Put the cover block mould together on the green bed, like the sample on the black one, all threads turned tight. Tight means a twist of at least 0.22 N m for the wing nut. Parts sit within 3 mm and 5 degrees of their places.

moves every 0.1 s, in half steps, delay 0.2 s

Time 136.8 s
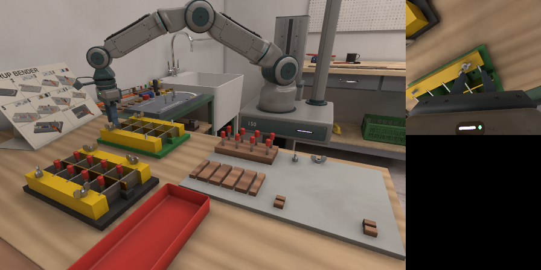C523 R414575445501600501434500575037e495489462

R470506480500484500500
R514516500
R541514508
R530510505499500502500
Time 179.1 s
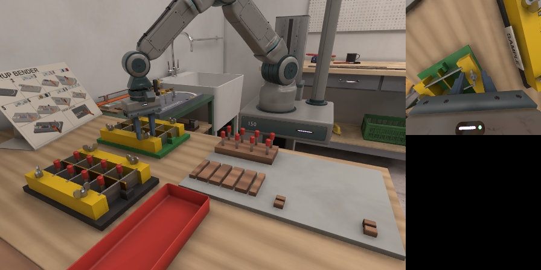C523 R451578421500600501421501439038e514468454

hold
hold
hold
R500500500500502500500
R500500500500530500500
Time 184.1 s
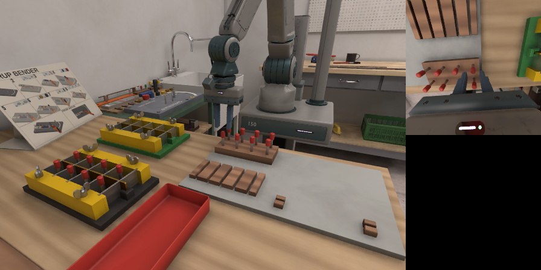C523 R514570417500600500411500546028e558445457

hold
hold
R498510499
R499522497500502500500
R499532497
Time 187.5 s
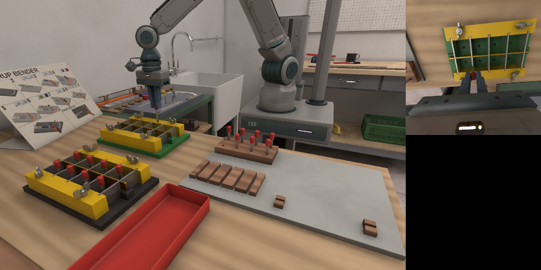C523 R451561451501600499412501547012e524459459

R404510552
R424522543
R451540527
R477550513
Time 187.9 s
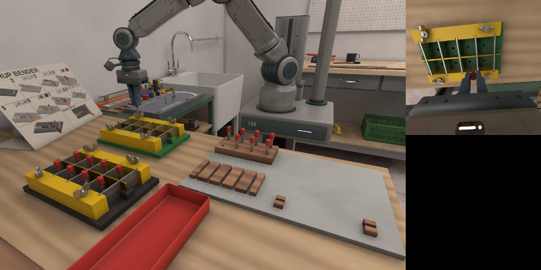C523 R430562462500600499412501547012e509470463

R492548502
R497536501
R500518500
R502506501
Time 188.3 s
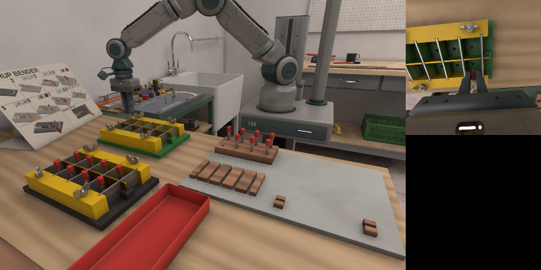C523 R425572464500600499412501547012e505475463

hold
R501500498
hold
hold
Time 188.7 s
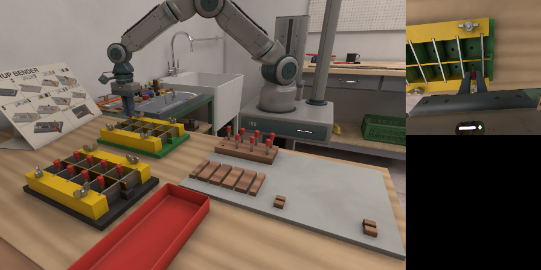C523 R425573464500600499412500547012e504475463

hold
R500502500
R499504497
R499506497
R499506497
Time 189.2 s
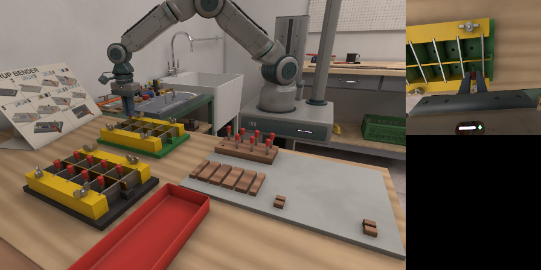C523 R425574464500600499412500547012e504475463

R500508500
R500510500
R502512501
R500512500
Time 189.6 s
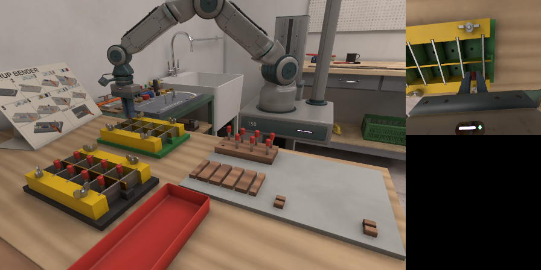C523 R425575464500600499412500547012e504476463

R500512500
R500512500e498508492
hold
hold
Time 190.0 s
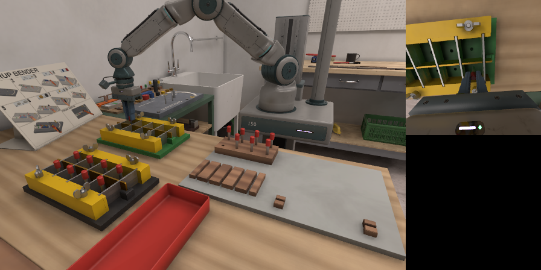C523 R425578464500600499412500547012e503477462

hold
R500504500500500500516
hold
hold
hold
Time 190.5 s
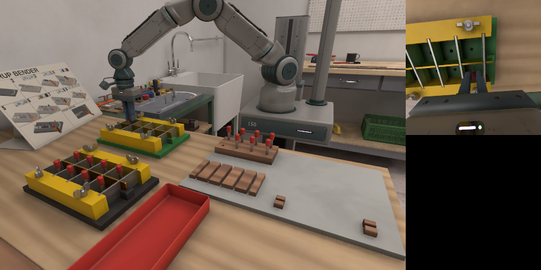C523 R425578464500600499412500547028e503478461

R500494500
R500480500
R504466498
R517452492
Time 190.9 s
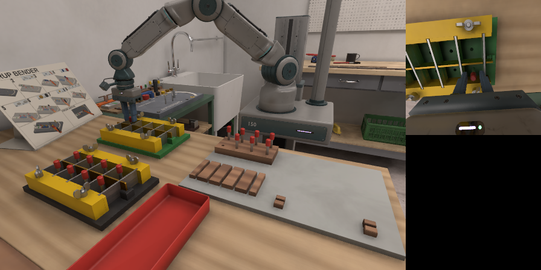C523 R425578464500600499412500547028e503477462

R536450485
R565460474
R590474466
R603484460
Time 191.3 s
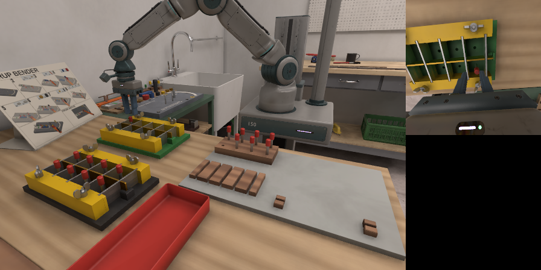C523 R430569462500600499412500547028e511469461

R603490460
R603492460
R603494460
R604492458
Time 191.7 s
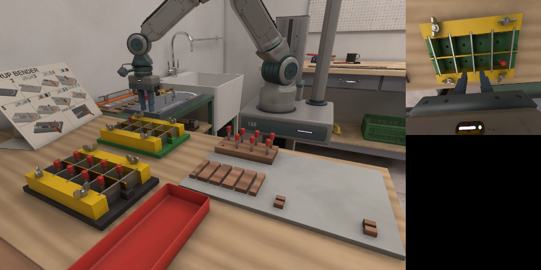C523 R451566454499600500412500547028e527457459

R603494460
R601494459
R603494460
R604492458
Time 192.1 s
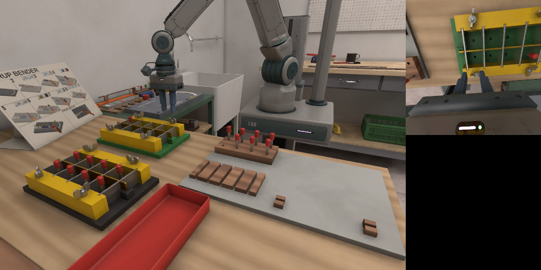C523 R472565446499600500412500547028e541449461

R604492458
R601494459
R601496459
R601498459
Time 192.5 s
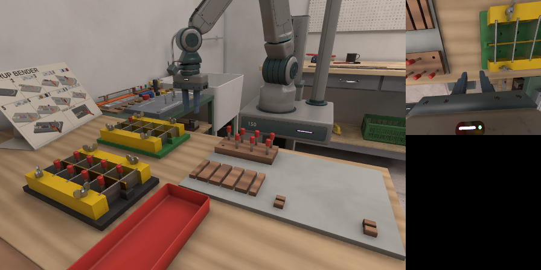C523 R494563438499600500412499547028e555444465

R597502461
R583512468
R560522477
R532532488
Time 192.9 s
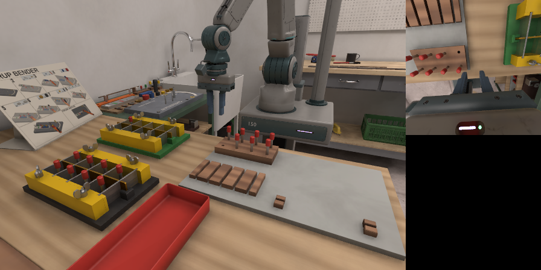C523 R514563430500600500412500547028e563442469

R512532493
R501520498
R500508500
hold
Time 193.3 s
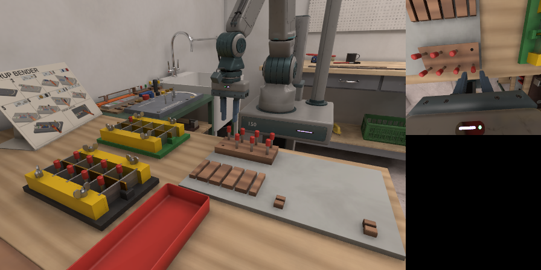C523 R520569428500600500412500547028e562443466

hold
hold
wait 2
R497512501
R497524501
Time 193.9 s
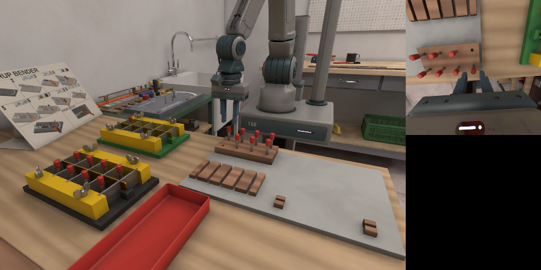C523 R520569428500600500412500547028e562443465

R498534499
R500534500498500499500
R502522501
R500510500
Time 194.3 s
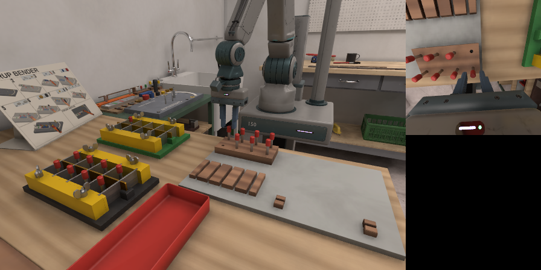C523 R520575428500600500412500547028e558445461

hold
R500500500
hold
hold
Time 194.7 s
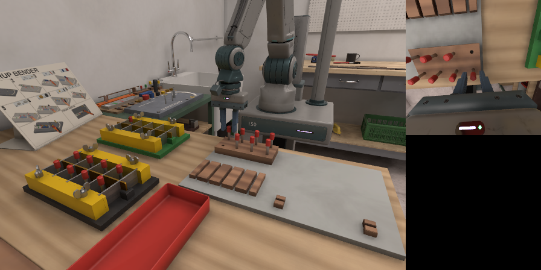C523 R520577428500600499412501547028e558445460

R500500500500500500472
hold
hold
hold
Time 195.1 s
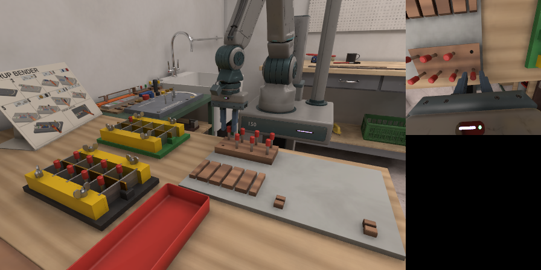C523 R520577428500600499412501547012e558445460

R500492500
R500478500
R494456501
R488438504
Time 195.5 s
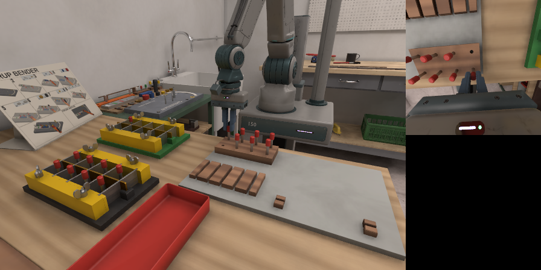C523 R520575428500600499412501547012e559444461

R465436510
R434450516
R408470523
R397486526
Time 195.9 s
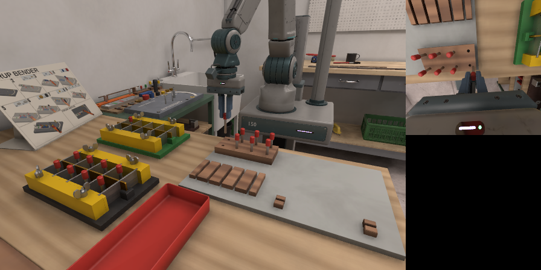C523 R513563429500600499412501547012e562442469

R393494528
R391498527
R390500528e440524463
R391502527
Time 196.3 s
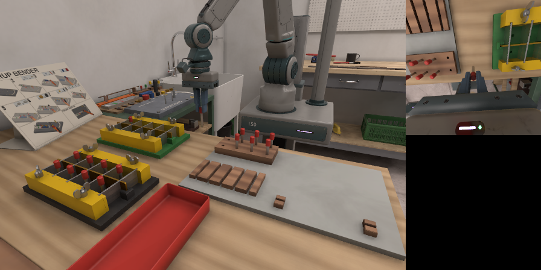C523 R491561434501600499412501547012e552445463

R391500527
R391500527
R392500529
R393500528
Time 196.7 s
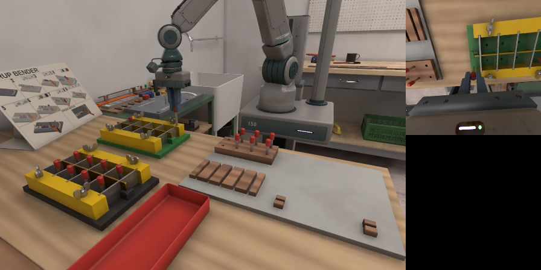C523 R469561440501600499412501547012e538452457

R391500527
R391500527502500501500
R393500525
R393500525
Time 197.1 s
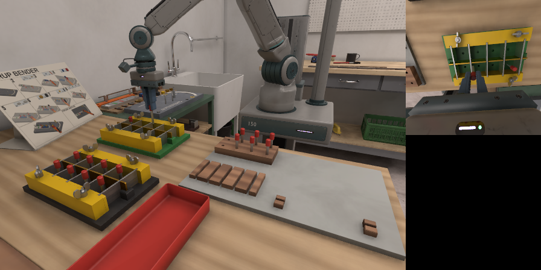C523 R446561445501600499412501547012e523461456

R397506526
R404514526
R425526520
R455540511
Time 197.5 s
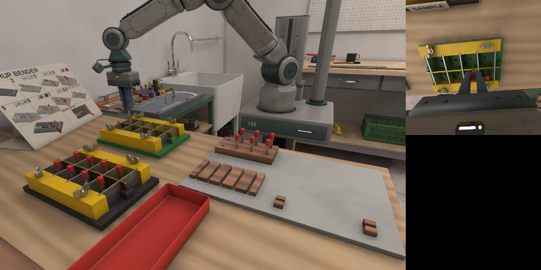C523 R425562450501600500412501547012e508474457

R481548504
R494546501
R500534500
R500516500
